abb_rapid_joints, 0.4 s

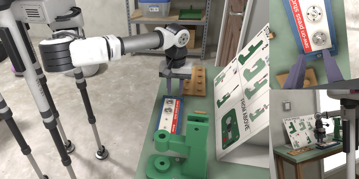R joints 67 106 -90 113 -76 83 -47, 686 -74 64, 1 0 -100, -100 -5 -1, 31. Torso joints 560. Camera 776 -756 596, -27 75 -60, 95 29 -8
MoveAbsJ [67.0,106.0,-90.3,113.1,-75.6,83.2,-47.5], vmax, fine, tool0;
g_MoveTo 31.0;
Set_torso [559.8];

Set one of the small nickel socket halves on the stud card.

MoveAbsJ [52.3,106.8,-91.6,110.5,-75.0,82.3,-35.6], vmax, fine, tool0;
